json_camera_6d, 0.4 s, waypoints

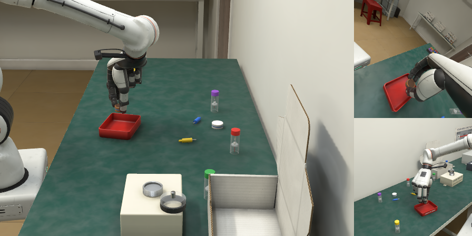R -174 -45 1569, -2 90 43, -37 -41 83, 27, tips 21 41 177, 34 88 178, 9 89 178, -14 61 80, -31 59 72. Camera 1472, 1 -92 -40
{"arm": {"position": [-0.174, -0.045, 1.569], "rotation": [-0.929, 0.138, -0.344, -0.370, -0.409, 0.834], "gripper": 0.027, "thumb": [0.021, 0.041, 0.177], "index": [0.034, 0.088, 0.178], "middle": [0.009, 0.089, 0.178], "ring": [-0.014, 0.061, 0.080], "little": [-0.031, 0.059, 0.072]}}

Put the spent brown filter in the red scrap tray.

{"arm": {"position": [-0.170, -0.024, 1.568], "rotation": [-0.929, 0.138, -0.344, -0.370, -0.409, 0.834], "gripper": 0.011, "thumb": [0.022, 0.049, 0.175], "index": [0.033, 0.084, 0.177], "middle": [0.009, 0.085, 0.177], "ring": [-0.014, 0.062, 0.079], "little": [-0.030, 0.059, 0.072]}}
